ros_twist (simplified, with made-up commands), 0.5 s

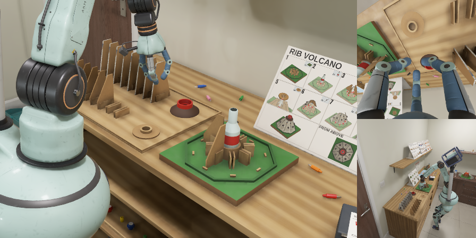R 410 136 984, 12 -13 -98, 76 65 0, 26, tips 0 -22 147, 18 10 147, -18 11 147. Base. Camera -453 -856 1567, 61 63 -49, 73 -69 3

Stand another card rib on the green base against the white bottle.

twist: {linear: {x: -0.034, y: 0.287, z: 0.000}, angular: {x: 0.00, y: -0.02, z: 0.79}}
gripper: {position: 0.026}
thumb: {thumb_x: 0.000, thumb_y: 0.000, thumb_z: 0.000}
index: {index_x: 0.000, index_y: 0.000, index_z: 0.000}
middle: {middle_x: 0.000, middle_y: 0.000, middle_z: 0.000}
cmd_vel: {linear: {x: 0.000, y: 0.000}, angular: {z: 0.000}}
